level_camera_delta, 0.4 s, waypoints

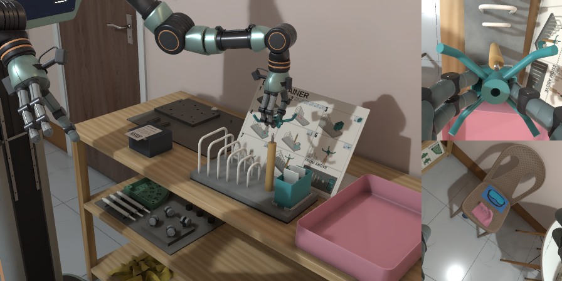R -265 375 805, 48 75 -44, -10 -45 -89, 126, tips 0 -75 146, 12 74 147, -12 74 147. L 191 560 1313, 0 100 0, 66 0 75, 29, tips 0 24 145, 12 -22 147, -12 -23 146. Base. Camera 1606, 1 43 90, 100 -1 0

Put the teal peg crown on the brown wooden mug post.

R500500499t500500500i500500500m500500500 L499513503500503500485t500493498i500507498m500506498 B500500500
